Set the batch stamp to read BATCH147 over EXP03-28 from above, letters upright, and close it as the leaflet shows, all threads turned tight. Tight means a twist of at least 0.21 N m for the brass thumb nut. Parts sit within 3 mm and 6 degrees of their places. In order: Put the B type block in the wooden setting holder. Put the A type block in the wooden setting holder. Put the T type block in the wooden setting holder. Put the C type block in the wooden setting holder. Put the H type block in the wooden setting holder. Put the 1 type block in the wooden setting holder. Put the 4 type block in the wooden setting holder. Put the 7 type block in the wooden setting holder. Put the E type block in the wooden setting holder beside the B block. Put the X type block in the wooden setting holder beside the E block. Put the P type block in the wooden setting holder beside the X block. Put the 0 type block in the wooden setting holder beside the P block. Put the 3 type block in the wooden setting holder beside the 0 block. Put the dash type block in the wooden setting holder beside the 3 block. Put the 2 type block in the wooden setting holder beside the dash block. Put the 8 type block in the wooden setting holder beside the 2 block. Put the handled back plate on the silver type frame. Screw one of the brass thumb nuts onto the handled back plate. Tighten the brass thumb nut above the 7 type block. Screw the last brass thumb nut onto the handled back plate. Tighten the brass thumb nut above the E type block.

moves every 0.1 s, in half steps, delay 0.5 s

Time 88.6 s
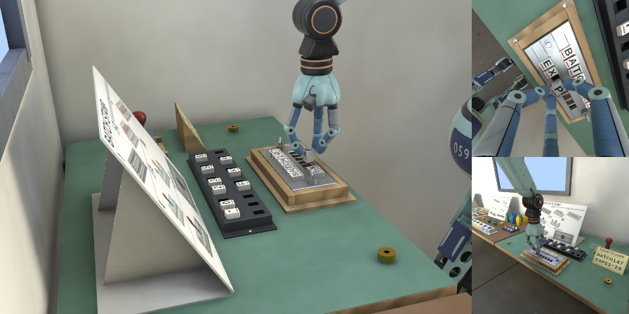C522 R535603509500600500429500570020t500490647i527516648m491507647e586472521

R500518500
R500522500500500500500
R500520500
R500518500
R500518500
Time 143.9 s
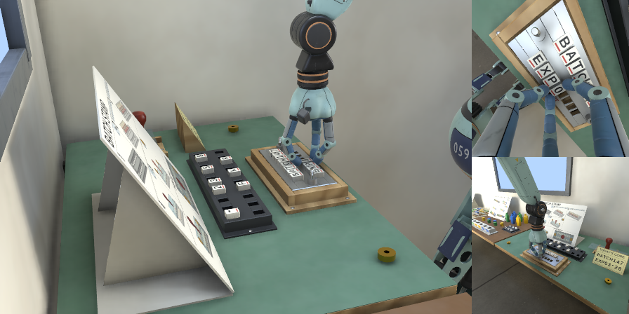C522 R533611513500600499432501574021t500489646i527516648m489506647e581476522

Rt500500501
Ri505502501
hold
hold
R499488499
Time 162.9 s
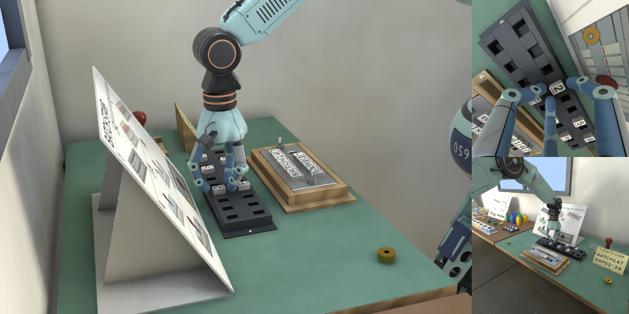C522 R489613491500600500429500570030t500484647i533519647m487508646e561506512

hold
Rt500503500i497498500m502499500
Rt500503500m502499500
Ri498498500m502499500
Ri497498500m502499500
hold
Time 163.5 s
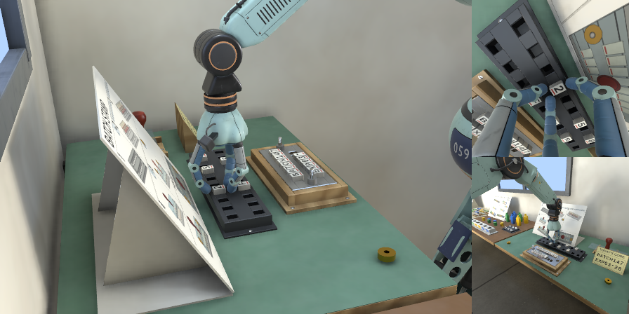C522 R489614491500600500429500570027t500486647i531518647m488507646e561506512

Rt500502499
Rm502499500
Rt500503498i497498500m502498500
hold
Rt500502499
R500492500t500501500m502500499
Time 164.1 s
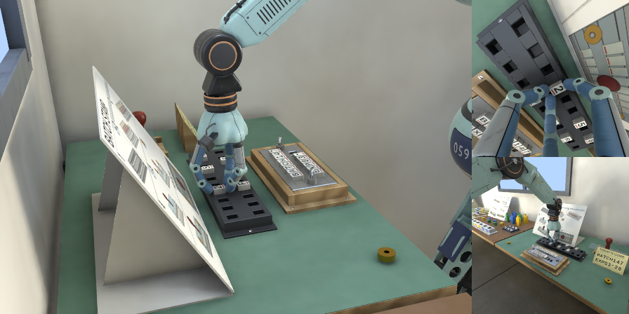C522 R489614491500600500429500570020t500489647i528516647m490506647e561506512

R500484500
R500474500
R501468501
R513460512
R528458526
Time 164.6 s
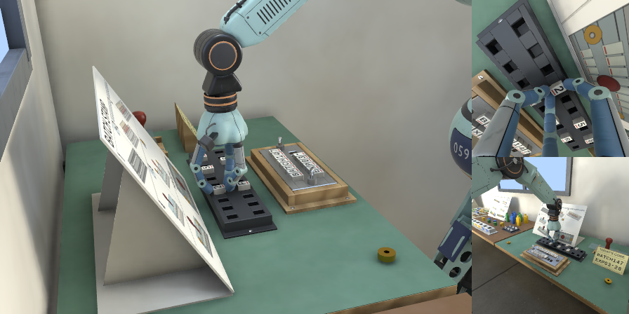C522 R489613491500600500429500570018t500491646i528516648m492504647e561506512

R550470544
R567484561
R577494568
R577500568
R578500570
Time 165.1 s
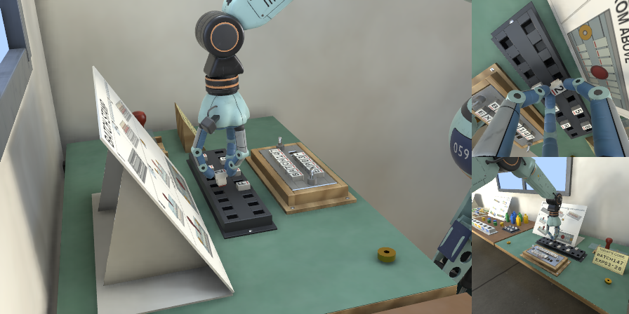C522 R491605492500600500429500570018t500491646i528516648m492504647e563501513

R578500570
R574502565
R569502562
R555506550
R542512535
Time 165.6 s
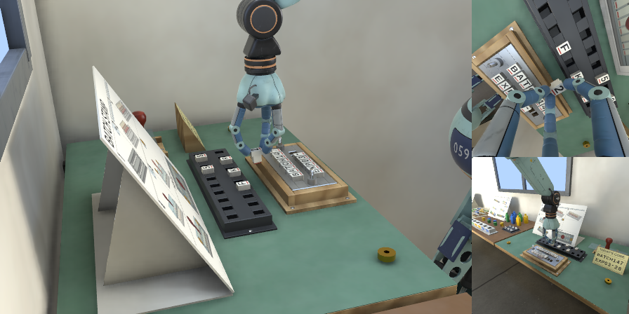C522 R510602509499600499429500570018t500491646i528516648m492504647e574483521

R520508517
hold
R500500500501500499500
hold
hold
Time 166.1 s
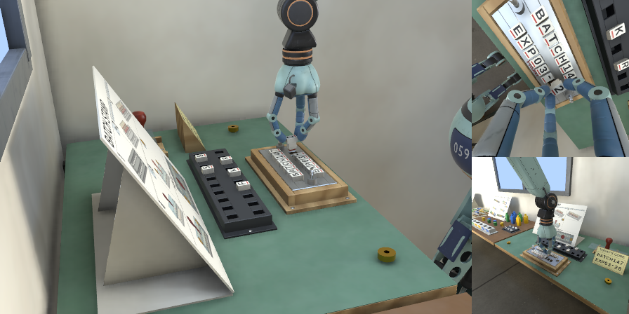C522 R528603525499600499429500570018t500491646i528516648m492504647e583473528

R500512500500508503500
R501524499497512505500
R500524497498508504500
R500520500
R500518500
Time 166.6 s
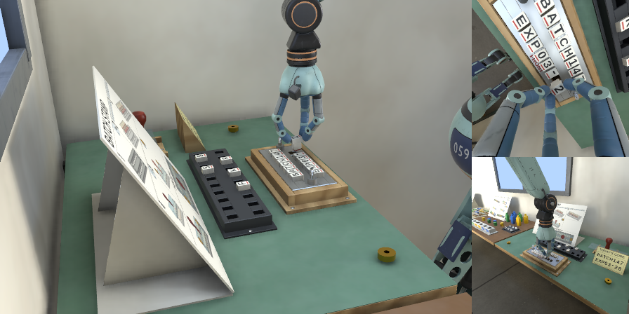C522 R530603527500600500429500570018t500491646i528516648m492504647e584473529

R500518500
R500514500
R500508500
R500504500
Rt500499500m499501500
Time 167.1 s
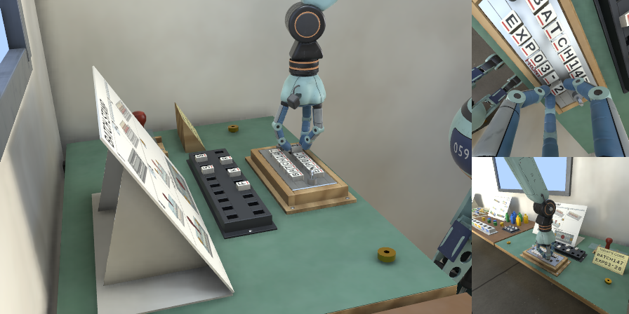C522 R530609526498600499433499574018t500491646i528516648m492504647e582474529

Rt500498501m498502500
Rt500497501
Rt500498499i503502500
Rt500498499m498502500
Rt500498499
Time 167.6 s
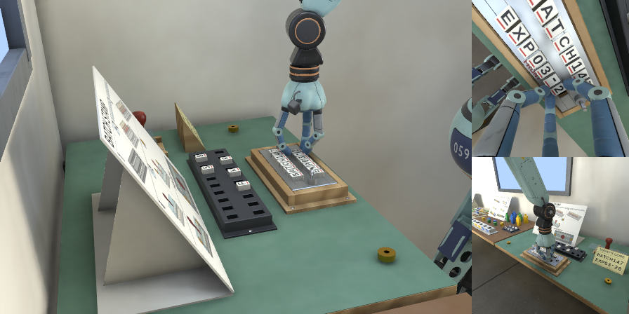C522 R530611526497600499433499574018t500491646i528516648m492504647e580476529

Rt500497500i503502500m498501500
Rt500497500i504502500m497501500
hold
Ri505502501
hold
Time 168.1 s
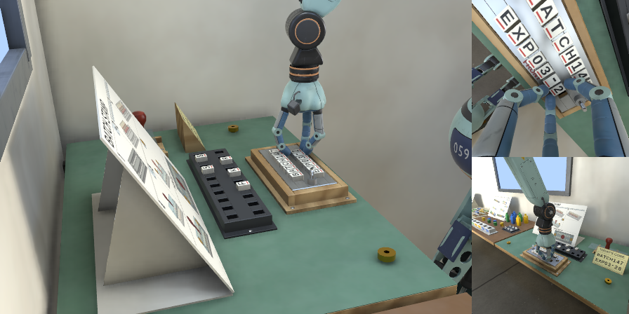C522 R530611526497600499433499574023t500488646i529517648m490506647e580476529

hold
hold
hold
Ri504502501
hold
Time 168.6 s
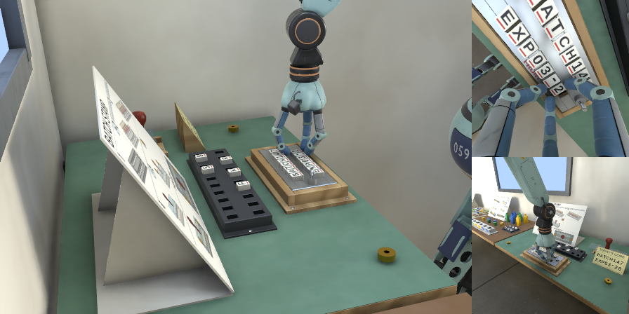C522 R530611526497600499433499574028t500485646i530518648m486508647e580476529

R499492499i504503501
R497478500
R486468502
R469464504i500500499
R440472508499498499500t500500501i500500499
R414486509500496497500
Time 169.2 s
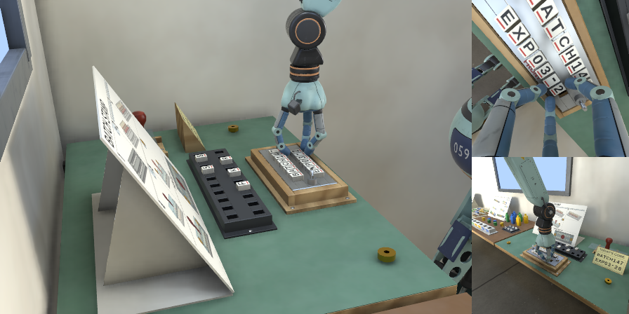C522 R530611526497600499433499574028t500485646i531518648m486508647e580476529

R399498510i500500499
R393500509501496499500
R395500511i499499499
R396500512500496500500
R397506511500496500500
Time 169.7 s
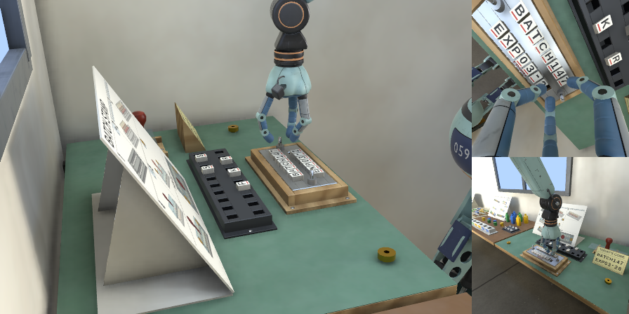C522 R520603528498600499433500574031t500485646i534520648m486508647e581475530

R407512507501496501500
R433524506
R463536504
R483538502
R493532501
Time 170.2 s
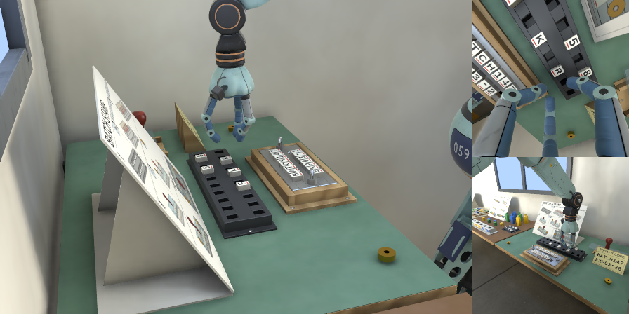C522 R491603531500600499430501571030t500485647i533519647m486508647e566492531

R499522499
R500512500500500500500
hold
R500502500
hold
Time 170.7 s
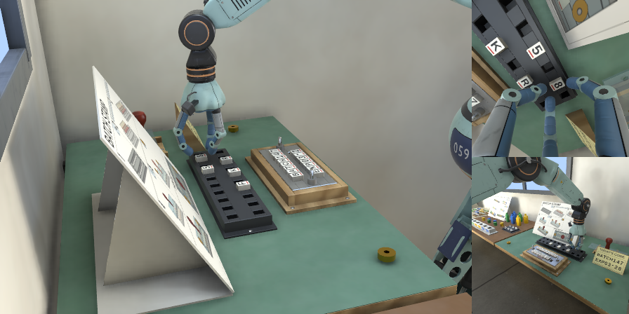C522 R478612532500600500429500570030t500485647i533519647m486508647e556510532

hold
Rt500503500i497498500m502499500
Ri498499500
Rm502499500
Rt500503500i498499501m502499500
Rt500503500m502499500
Ri497499500m502499500
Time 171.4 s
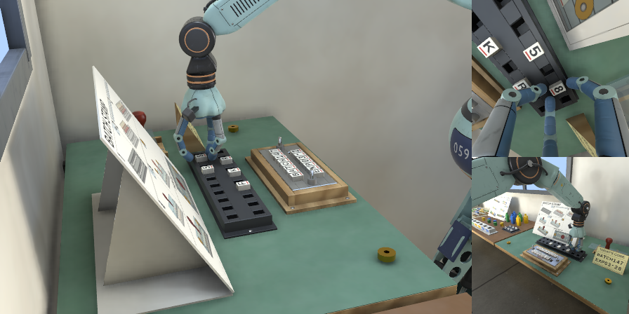C522 R478614532500600500429500570030t500485647i533519647m486508647e555511532

Ri497498500m502499500
Ri496498500m502499500
hold
Ri496498499
hold
Rt500501499m502500499
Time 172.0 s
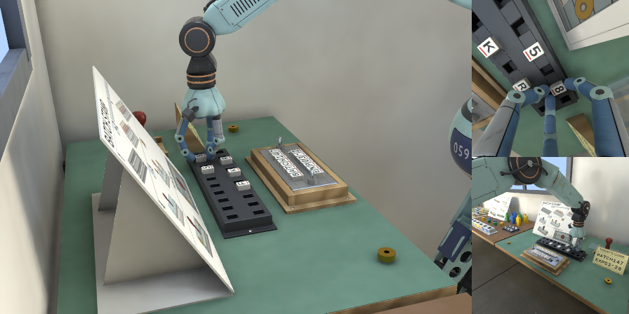C522 R478614532500600500429500570021t500490647i529517648m490506647e555511532

R500498500m503500499
R500492500m504500499
R500484500m504500499
R500476500
R503466500
R508450500
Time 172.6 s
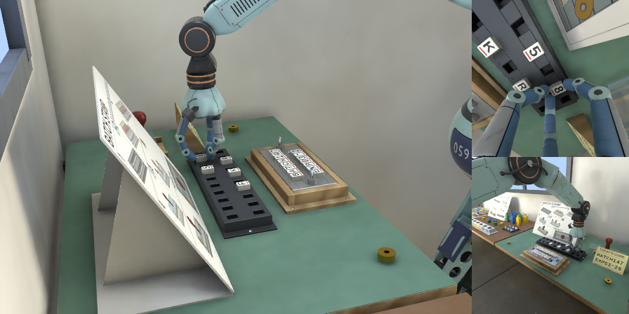C522 R478614532500600500429500570019t500490647i528516648m490505647e555511532

R518440500
R551450500
R584468501
R602484500
R606496499
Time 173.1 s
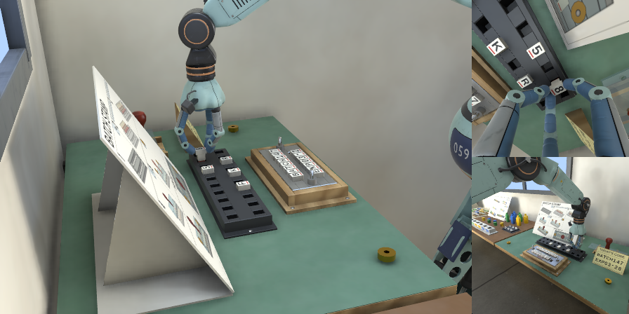C522 R478608532500600500429500570019t500490646i528516648m492505647e557508532

R608500498
R608502498
R603504499
R594510500
R567524500
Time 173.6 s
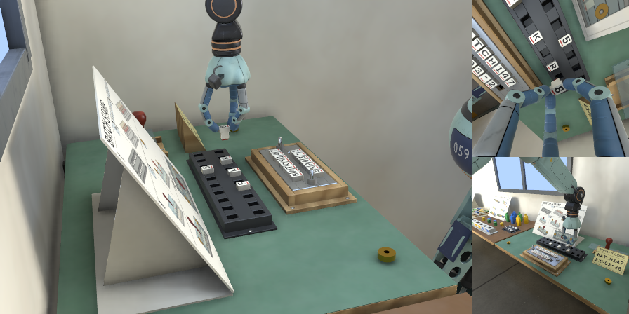C522 R495598532499600500429499570019t500490646i528516648m492505647e568488532

R537536499
R513526499
R503508500
hold
hold
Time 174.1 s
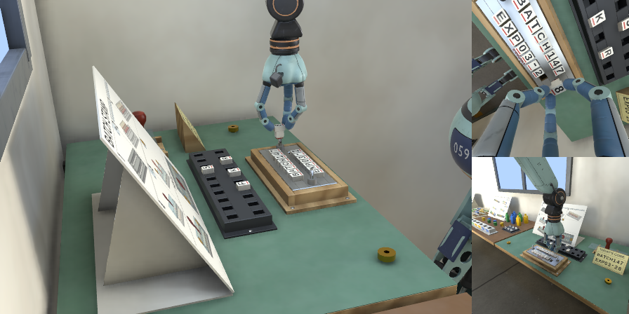C522 R524599531499600500429499570019t500490646i528516648m492505647e584473531

R500512500500504500500
R500524500
R500524500500502500500
R499520499
R500520500
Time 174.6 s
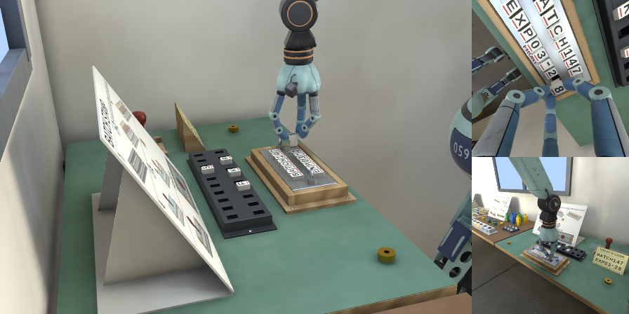C522 R529603531500600500429500570019t500490646i528516648m492505647e583473531

R500516500
R500512500
R500508500
R500504500
hold
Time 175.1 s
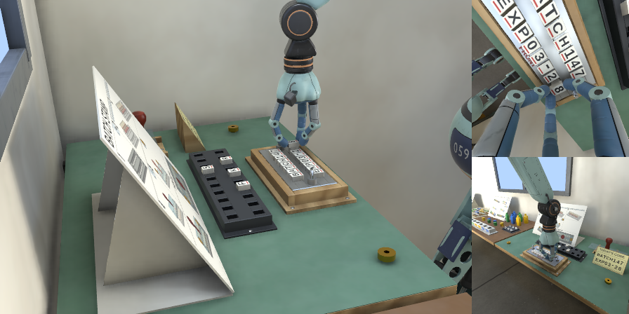C522 R529608531500600500430500572019t500490646i528516648m492505647e580476531

hold
Rt500497500i503502500m498501500
hold
hold
Rt500497500i503502500m498501500
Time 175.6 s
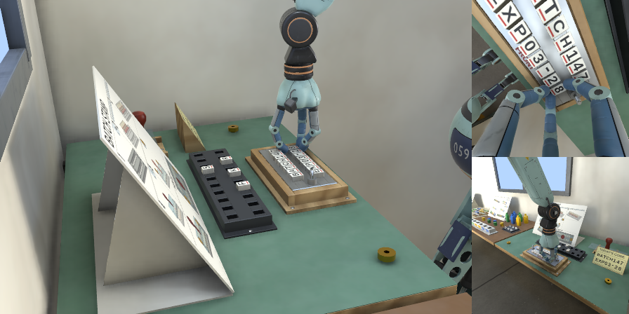C522 R529611531500600500430500572019t500490646i528516648m492505647e578477531

Rt500499500i504502500m498501500
Ri505502501
Ri505502501
hold
hold
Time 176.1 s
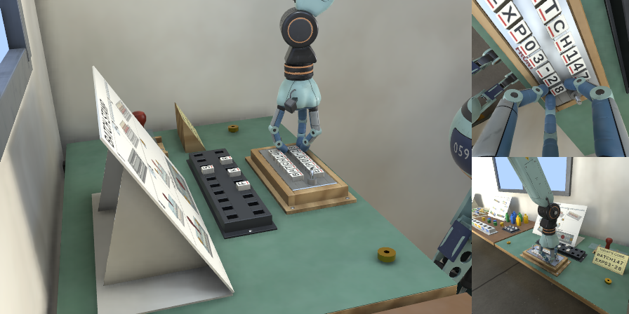C522 R529611531500600500430500572023t500487646i529517647m490506647e579477531

hold
hold
Ri504503501
hold
hold
R499500501
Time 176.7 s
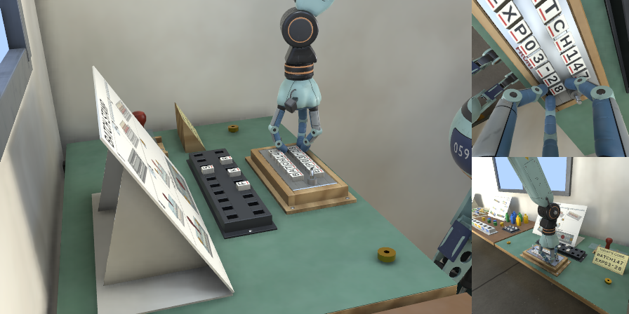C522 R529611531500600500430500572026t500486646i531517647m488507647e579477531

R499490501i505504501
R497476500
R493462504500492500500
R485454508500482500500t500499500i499499499
R472460514501462499500i498498499m499501500
R459468520501444499500
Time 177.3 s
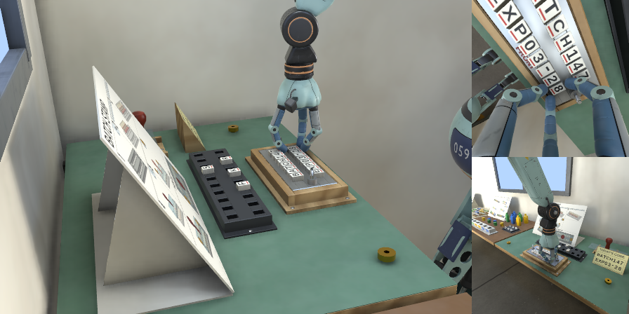C522 R529611531500600500430500572026t500486646i531518648m488507647e579477531

R452476524500438500500t500499500i499499499
R449482527500436500500m499500500
R449488527500434500500
R449492527500434500500
R446492527501434501500
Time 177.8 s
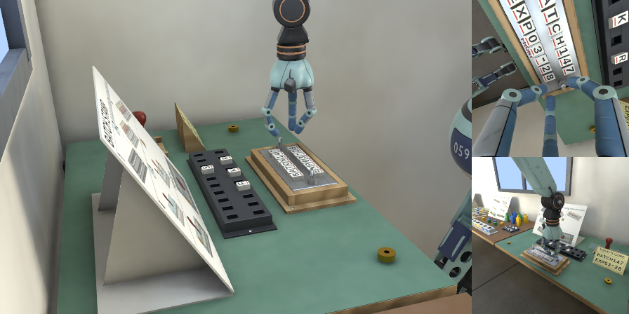C522 R523600534500600500413500550029t500486646i533519647m488507647e582474532

R446492527501436501500
R447492528500436500500
R447492528500434500500
R448492525501434501500
R449492527501434501500
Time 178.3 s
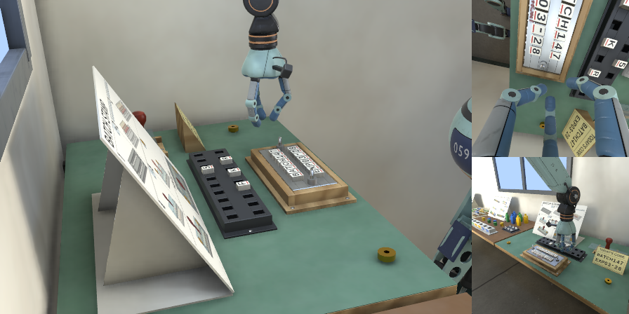C522 R508596542500600500401500490029t500485646i533519647m487507647e576479536

R447492528500434500500
R447492528500434500500
R448492525501436501500
R448492525500440503500
R449492527499458501500
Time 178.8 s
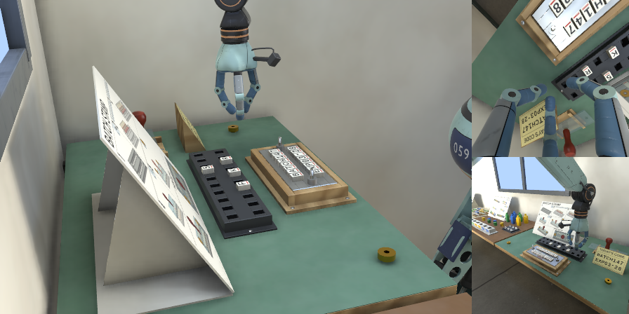C522 R494594549500600500425500434029t500485646i533519647m487507647e569488540

R450492525500478500500
R459494520
R472496514501498501500
R488498508
R497500503
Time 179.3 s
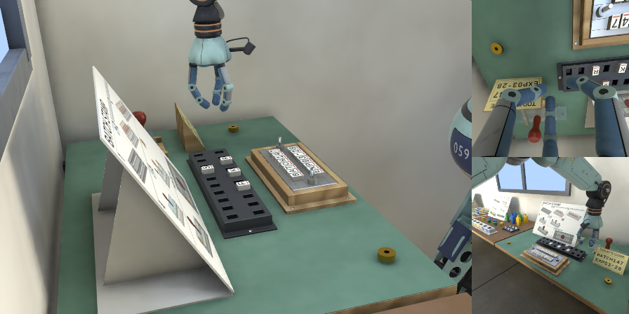C522 R481592556500600500468500405029t500485646i533519647m487507647e562497543

hold
hold
B504499500
B515496500
B530492500
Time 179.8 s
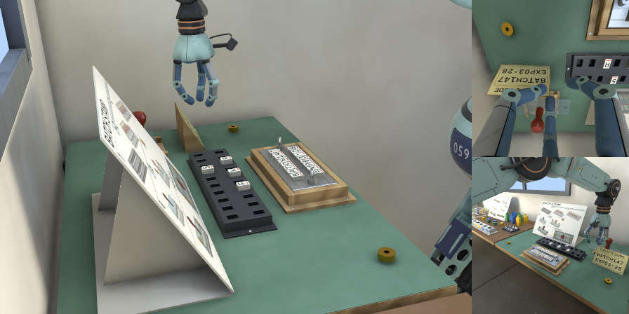C522 R473591560500600500474500403029t500485646i533519647m487507647e557509546

B542488500
B551486501
B553485501
B549486500
B539489500
B525493500
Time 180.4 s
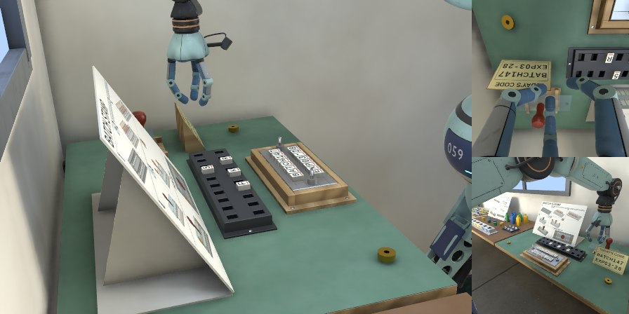C522 R467590560499600500474500403029t500485646i533519647m487507647e550508546

B510498500
hold
hold
hold
hold
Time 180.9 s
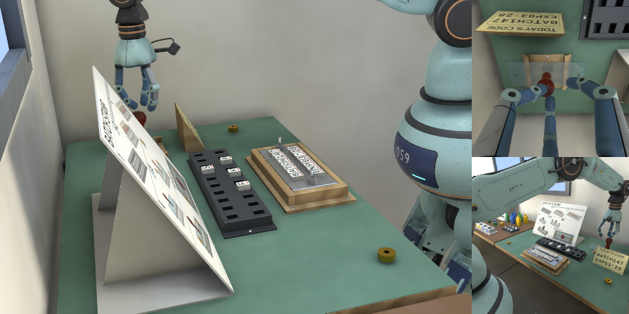C522 R438591558500600500474500403029t500485646i533519647m487507647e523508544

hold
hold
hold
R501508507t500482501i496498500m485509500
R502520511t500479501i498499500m482511500
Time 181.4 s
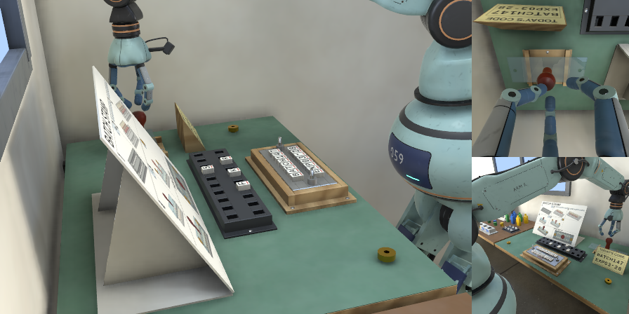C522 R437591558500600500474500403029t500485646i533519647m487507647e521509544

R502532511t500482500
R502540506
R501546501
R499546499
R497538500
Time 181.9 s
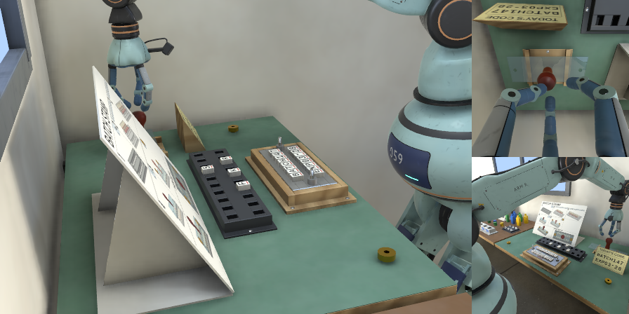C522 R437591558500600500474500403033t500482647i532519647m485509647e520509544

R500528500
R500514500
hold
hold
hold
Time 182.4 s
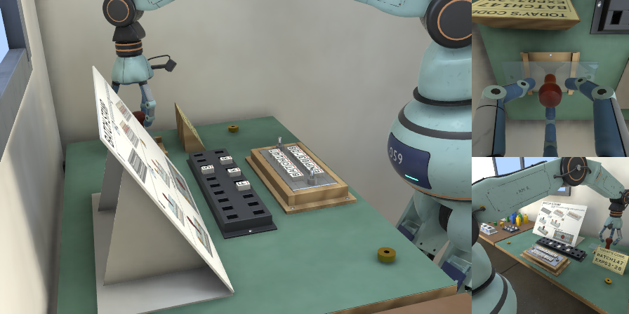C522 R437602560500600500474500403056t500464647i531518647m469518647e519513545

Rt500505500i495497500m505497500
hold
Rt500505500
Rt500505500i495497500m505497500
Rt500505500i495497500m505497500
Rt500505500m505497500
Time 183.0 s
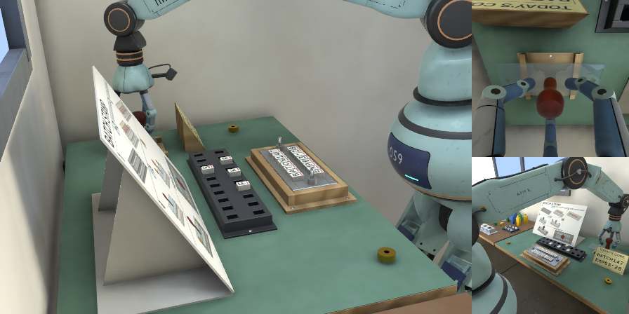C522 R437606560500600500474500403056t500464647i531518647m469518647e518515545

Rt500505500i495497500m505497500
Rt500505500i495497500m505497500
Rt500505500i495497500m505497500
Rt500505500i495497500m505497500
Rt500505500i495497500m505497500
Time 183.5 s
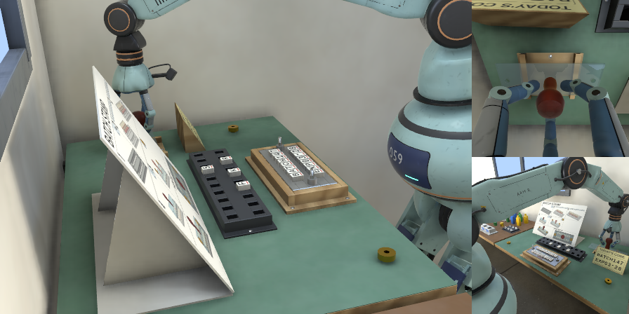C522 R437606560500600500474500403038t500472647i523513647m477514647e518515545

Rt500505500i495497500m505497500
Rt500500499i500500499m505497500
Rt500510495i486492492m513492492
R500502500t500520489i474485482m525486482
Rt500521489i473485482m525486482
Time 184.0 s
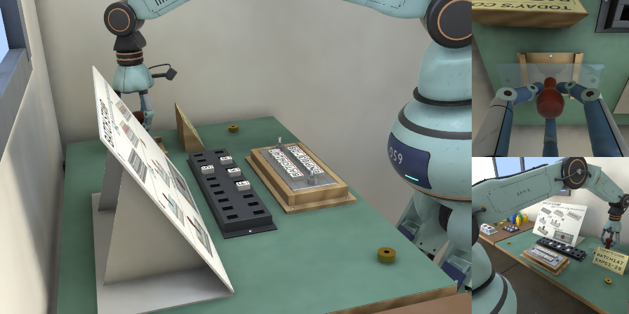C522 R437606560500600500474500403023t500480647i517510647m483510647e518515545

Ri475486483m523486483
hold
hold
R500492500
R500484500
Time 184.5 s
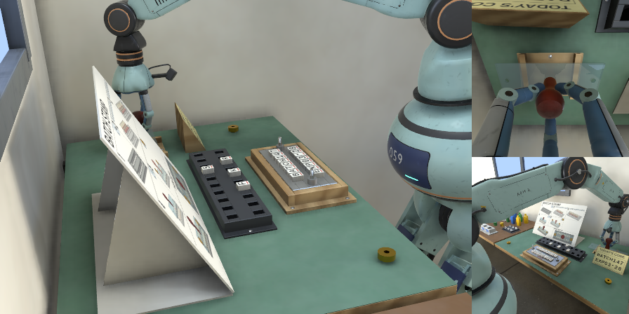C522 R437606560500600500474500403018t500482646i515508646m487508646e518515545

R500470500
R501458501
R507442502t500521489i474484482m525485482
R517432501t500524487i471483479m528484479
R538430504t500526485i468481475m530482475
R563436508t500527484i467480474m531481474
R586452512
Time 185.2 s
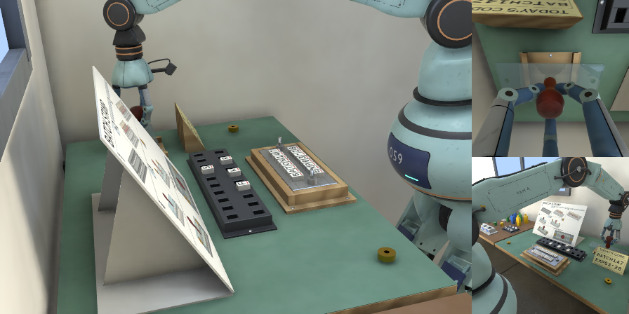C522 R437602560500600500474500403018t500482646i515508646m487508646e519513545

R601470514
R606482508
R609488496
R603492478
R599496458
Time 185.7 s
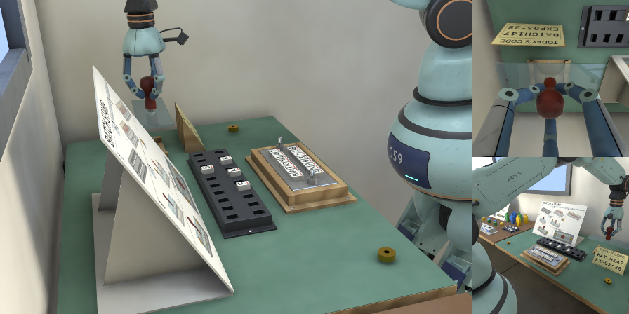C522 R450584561499600500474500403017t500482646i514508646m487508646e531490544

R590502439
R581506425
R574506421500500497500
R574506421
R577508418
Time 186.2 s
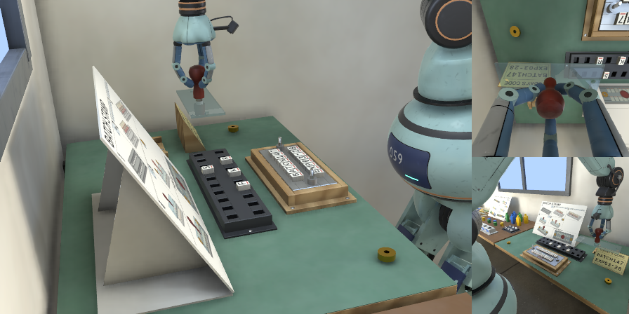C522 R476581559499600500474500403017t500482646i514508646m487508646e547473542

R577508418
R574506418
R571506423500500497500
R564512430
R556518439
